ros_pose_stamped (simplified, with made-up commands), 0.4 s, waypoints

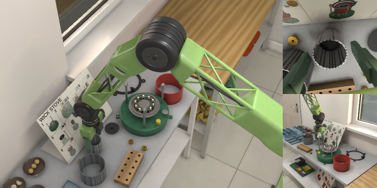R 900 164 56, 0 0 -100, 18 -98 0, 79. Base. Camera 246 886 1445, 33 -57 -75, -86 -51 0
pose: {position: {x: 0.9001, y: 0.1641, z: 0.0563}, orientation: {x: -0.996, y: -0.090, z: 0.001, w: 0.002}}
gripper: {position: 0.0790}
base: {forward: 0.0000, left: 0.0000, turn_left: 0.000}

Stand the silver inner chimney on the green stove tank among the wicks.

pose: {position: {x: 0.9003, y: 0.1641, z: 0.0503}, orientation: {x: -0.996, y: -0.091, z: 0.000, w: 0.000}}
